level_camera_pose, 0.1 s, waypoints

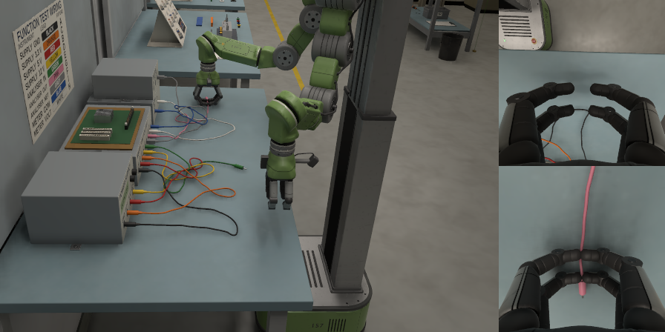R -132 785 1890, 0 100 0, -99 0 -17, 0, tips 19 -7 129, 18 6 130, -18 7 129, -18 -8 129. L 103 695 1053, 0 100 1, 6 1 -100, 20, tips 18 18 131, 18 -18 130, -18 -19 130, -18 18 131. Base. Camera 781, 2 49 87, 100 -5 0
R467696722500600500401500483000t500500500i500500500m500500500r500500500 L526674513500600501506501400020t500500500i500500500m500500500r500500500 B500500500

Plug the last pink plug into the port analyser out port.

R467696722500600501401500483000t500519484i500470474m500472477r500528477 L526674513499600501507501400021
